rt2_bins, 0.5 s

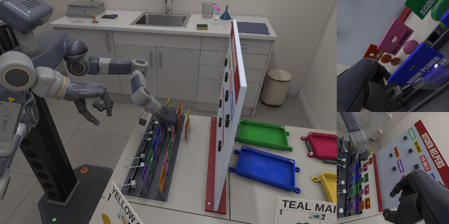R 427 -262 391, 29 0 -96, 55 82 17, 15, tips 15 25 125, 15 67 126, 6 43 75, -10 40 66, -21 39 59. L 552 105 53, 1 33 -95, -100 3 1, 16, tips 15 -25 124, 15 -68 126, 7 -43 74, -10 -40 66, -21 -39 60. Base. Camera 705 -726 788, -15 78 -60, 98 18 0

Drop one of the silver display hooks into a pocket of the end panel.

0 128 128 128 128 128 128 214 128 128 128 128 128 128 128 128 128 128 128 128 128 128 128 128 129 122 128 129 128 225 128 125 128 128 132 129 128 128 128 128 128 128 128 128 128 128 128 128
